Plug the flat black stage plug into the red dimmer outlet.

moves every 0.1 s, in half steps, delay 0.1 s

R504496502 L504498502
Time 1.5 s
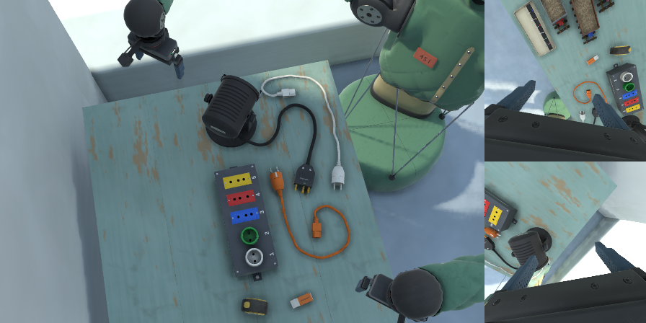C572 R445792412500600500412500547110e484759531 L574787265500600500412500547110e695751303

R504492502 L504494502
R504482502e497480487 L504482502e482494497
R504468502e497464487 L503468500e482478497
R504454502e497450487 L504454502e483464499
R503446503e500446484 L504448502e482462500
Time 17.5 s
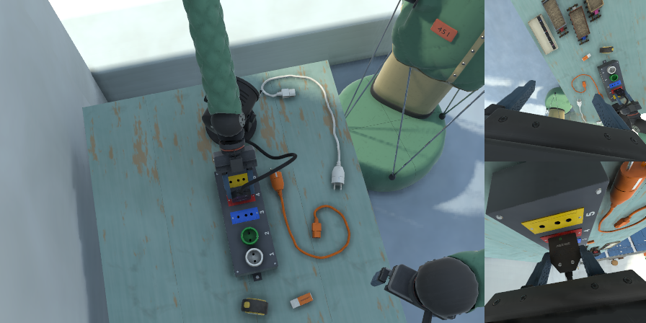C572 R496842339515563424598501520053e475722472 L575752265500600500412500547110e694716303

L502500499
hold
hold
hold
R507516499
R506502500506500500500
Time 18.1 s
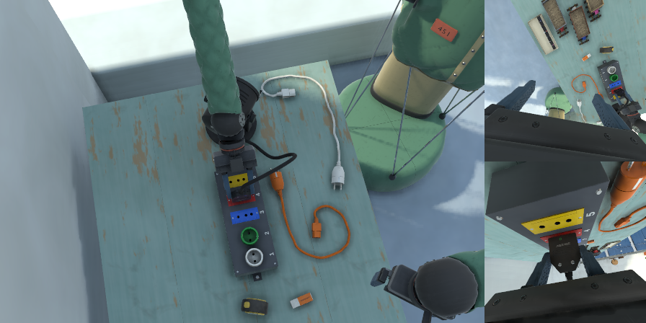C572 R496842339515563424598501520053e475722472 L575752265500600500412500547110e694716303

R506494500
R506488500502500499500
R506486500 L508490506
hold
hold
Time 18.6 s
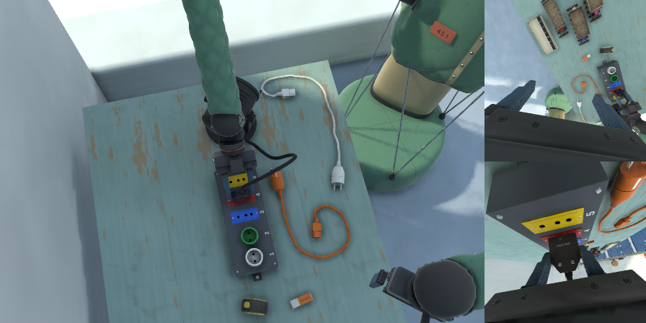C572 R496842339515564425598500520053e476719472 L574752265500600500412500547110e695716303

hold
R506492500500500500515
R506496500
hold
R502500506
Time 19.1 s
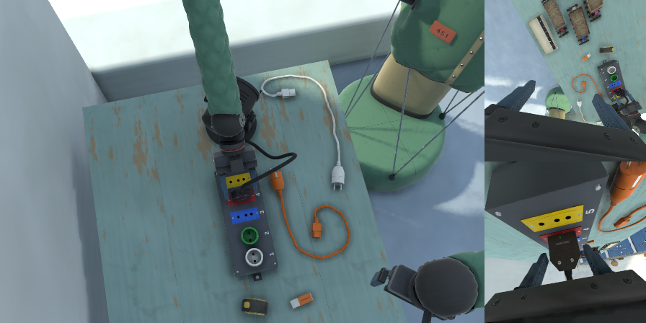C572 R497842338515564425598501520068e476719472 L575752265500600500412500547110e695716303

R497480518
R490458535 L500500500
R484430546
R478412548 L504496505
R476404539 L505496503
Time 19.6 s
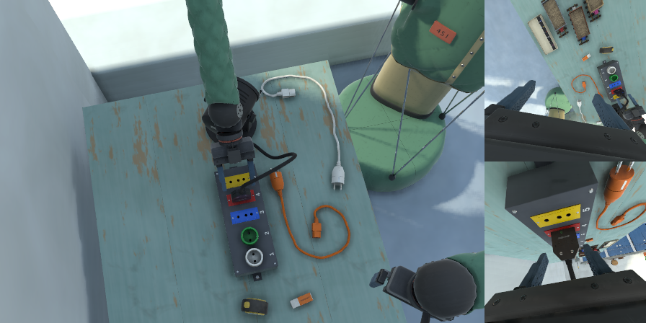C572 R493832345515564425598500520068e477716489 L574752265500600500412500547110e695716303

R477412528
R479422518
R484440512 L502500499
R491462505
R500484503
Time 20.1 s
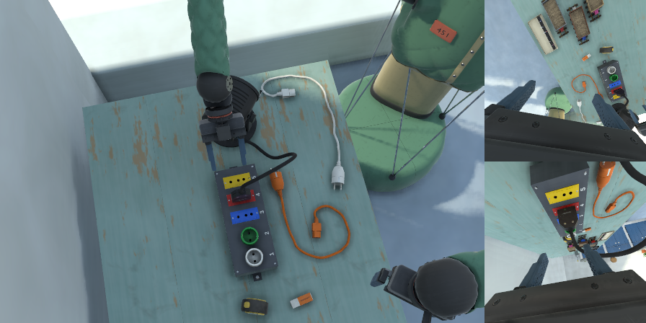C572 R488813351515564425598500520068e480715504 L574752265500600500412500547110e695716303

hold
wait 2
R504496502
hold
R504494502
hold
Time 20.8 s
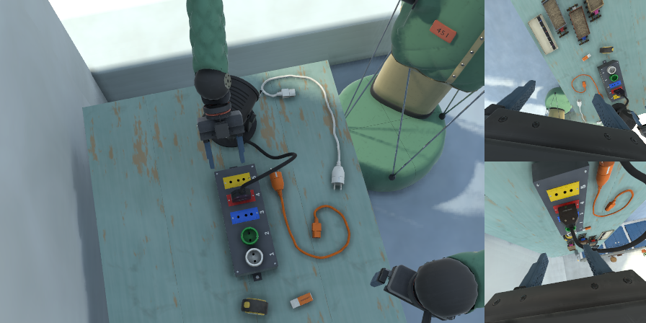C572 R488813351515564425598500520068e480715504 L574752265500600500412500547110e695716303

hold
hold
hold
hold
hold
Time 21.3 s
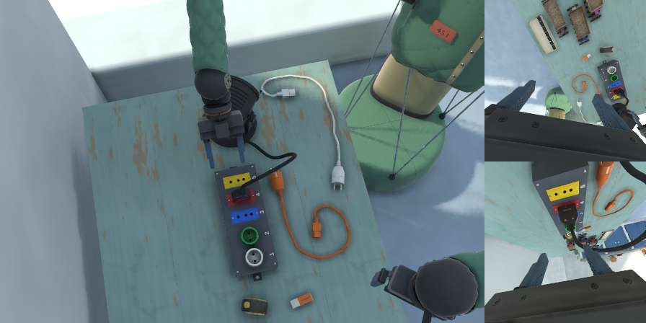C572 R488813351515564425598500520068e480715504 L574752265500600500412500547110e695716303

hold
R504496502
hold
hold
hold
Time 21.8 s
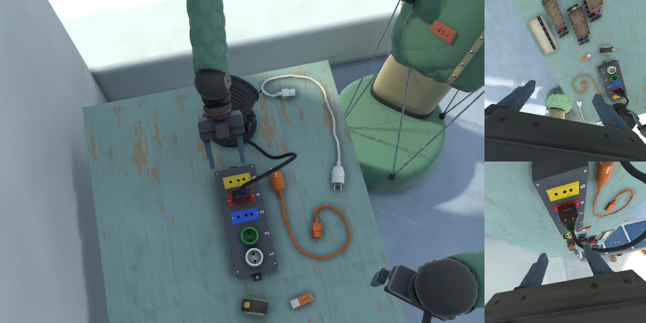C572 R488813351515564425598500520068e480715504 L574752265500600500412500547110e695716303

done
